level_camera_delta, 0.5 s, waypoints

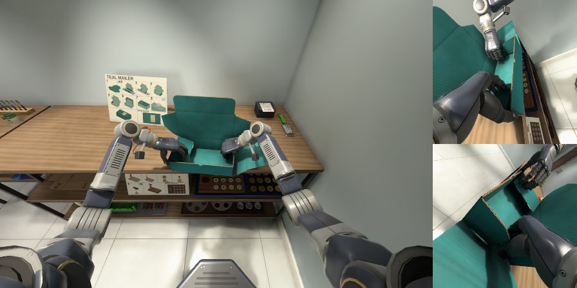R 63 578 490, -3 97 23, -100 -3 -1, 0, tips 18 45 123, 17 58 126, 4 52 123, -12 46 119, -27 54 109. L -187 522 426, 8 100 3, -94 8 -33, 61, tips 20 -9 126, 20 -81 126, 4 -89 125, -12 -87 122, -27 -88 109. Base. Head 0 45. Camera 597, 0 70 71, 100 0 0

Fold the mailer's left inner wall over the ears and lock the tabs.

R501518497498499498500t501529484i502480492m501495498r500501500l500500500 L502511519500526498460t497473494i500516497m500515498r500512500l500512500 B501500500
